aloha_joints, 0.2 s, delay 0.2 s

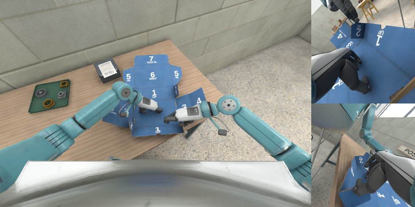R joints 13 40 -35 115 88 -59 -61, 307 -75 88, -1 40 -91, -1 91 40, 29, tips 18 17 107, 16 77 108, 6 43 74. L joints 32 19 -49 88 59 -66 -49, 399 27 -1, 1 -1 -100, -3 100 -1, 29, tips 13 -17 107, 16 -78 108, 6 -43 74. Torso joints 355. Base. Head 0 60. Camera 116 0 595, 50 0 -87, 0 -100 0
[0.562, 0.338, -0.859, 1.541, 1.038, -1.149, -0.858, 0.30, 0.013, -0.017, 0.107, 0.016, -0.078, 0.108, 0.006, -0.043, 0.074, 0.228, 0.702, -0.603, 2.010, 1.539, -1.021, -1.071, 0.30, 0.018, 0.017, 0.107, 0.016, 0.077, 0.108, 0.006, 0.043, 0.074, 0.355, 0.000, 0.000, 0.000, 0.001, 1.048]

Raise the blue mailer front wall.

[0.557, 0.334, -0.864, 1.509, 1.045, -1.142, -0.883, 0.32, 0.013, -0.015, 0.108, 0.016, -0.078, 0.110, 0.006, -0.043, 0.074, 0.343, 0.615, -0.603, 1.808, 1.622, -1.082, -1.187, 0.30, 0.013, 0.016, 0.107, 0.016, 0.077, 0.108, 0.006, 0.043, 0.074, 0.355, 0.000, 0.000, 0.000, -0.002, 1.048]
